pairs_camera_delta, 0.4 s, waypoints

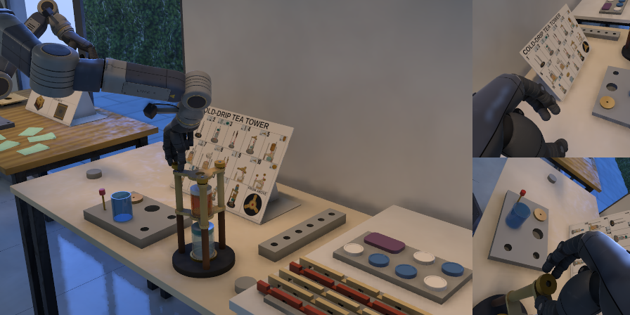R -147 14 1425, 2 93 35, -46 -30 84, 30, tips 15 24 124, 23 69 125, 6 69 125, -10 41 65, -22 39 59. L -505 -285 1881, 3 100 -8, -100 3 -2, 32, tips 15 -24 124, 24 -70 125, 6 -70 125, -10 -40 66, -21 -39 60. Base. Camera 772, -2 -94 -35

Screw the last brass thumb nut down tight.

R: position x=+0 y=-1 z=-1 rotation rx=-1.0 ry=-27.3 rz=-10.1 thumb thumb_x=+0 thumb_y=+0 thumb_z=+0 index index_x=+0 index_y=+0 index_z=+0 middle middle_x=+0 middle_y=-1 middle_z=+0 ring ring_x=+0 ring_y=+0 ring_z=+0 little little_x=+1 little_y=+0 little_z=+0 | L: position x=+0 y=+0 z=+1 rotation rx=-0.1 ry=+0.0 rz=+0.0 grip=+1 index index_x=+0 index_y=-1 index_z=+0 middle middle_x=+0 middle_y=+1 middle_z=+0 ring ring_x=+0 ring_y=+0 ring_z=-1 little little_x=+0 little_y=+0 little_z=+0 | base forward=+0 left=+0 turn_left=+0.0
